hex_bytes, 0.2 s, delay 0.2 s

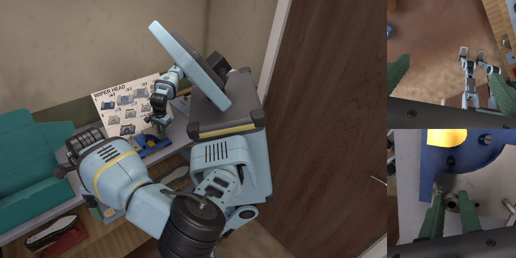R -157 834 965, -1 100 1, -88 -1 48, 20. L -236 586 383, 0 100 0, 4 0 100, 110. Base. Camera 1770, 2 64 77, 100 -3 0

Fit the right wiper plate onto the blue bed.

800800800800800800FF4800800800800800800000800800800
